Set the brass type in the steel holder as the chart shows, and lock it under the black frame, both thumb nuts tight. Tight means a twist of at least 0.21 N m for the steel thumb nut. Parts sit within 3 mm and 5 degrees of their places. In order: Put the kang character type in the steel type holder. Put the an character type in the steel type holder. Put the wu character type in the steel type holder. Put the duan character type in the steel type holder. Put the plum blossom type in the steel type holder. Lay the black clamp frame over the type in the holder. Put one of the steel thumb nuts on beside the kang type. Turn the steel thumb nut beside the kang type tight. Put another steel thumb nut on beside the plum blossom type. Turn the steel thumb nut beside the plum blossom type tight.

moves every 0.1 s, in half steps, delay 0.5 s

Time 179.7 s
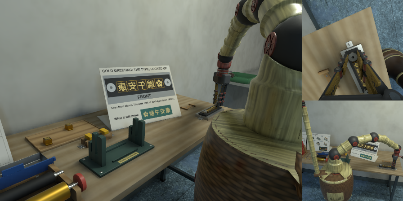C517 R609587548500600500530500405027e593465457

R500496498500614502500
R500496498500616502500
R500496500500616502500
R500496500500616502500
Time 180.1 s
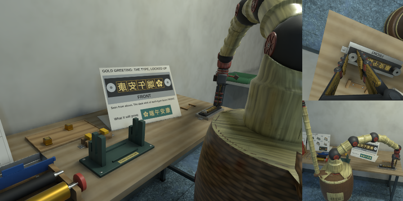C517 R609587548500600500450500414027e593465457

R500496500500616502500
R500494500500616502500
R500494500500616502500
R500494500500616500500
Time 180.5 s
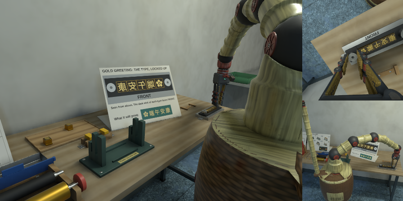C517 R610587548500600500405500468027e593465457

R500494500500616500500
R500494500502614500500
R500494502502614500500
R500494502500616500500
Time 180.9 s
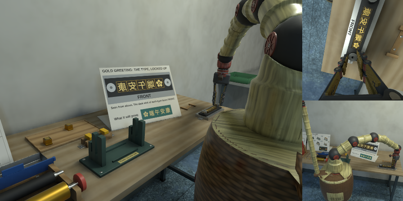C517 R609587548500600500412500548027e593466457

R502494502500616500500
R502494502500616500500
R502494500500616500500
R502494500500616500500
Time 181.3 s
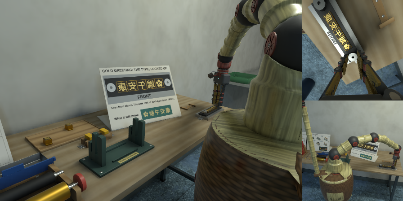C517 R609587548500600500485500599027e593466457

R502494500500616500500
R502494500500608500500
R502494500500570500500
hold
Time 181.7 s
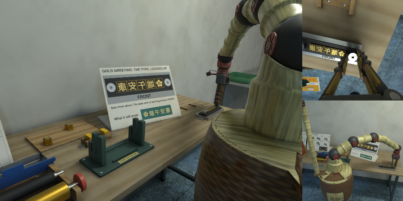C517 R609587548500600500554501584027e593466457

hold
hold
R502494500502500500510
R502494500502500500508
